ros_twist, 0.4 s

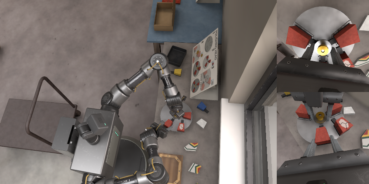R 403 225 78, 39 58 -72, 89 -44 13, 46. L 457 318 63, 0 0 -100, 74 -67 0, 54. Camera 535 -267 1799, -19 37 -91, 97 18 -13

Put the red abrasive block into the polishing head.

right_twist: {linear: {x: 0.009, y: -0.003, z: -0.011}, angular: {x: 0.17, y: 0.30, z: -0.04}}
right_gripper: {position: 0.036}
left_twist: {linear: {x: 0.000, y: 0.000, z: 0.000}, angular: {x: 0.00, y: 0.00, z: 0.00}}
left_gripper: {position: 0.044}
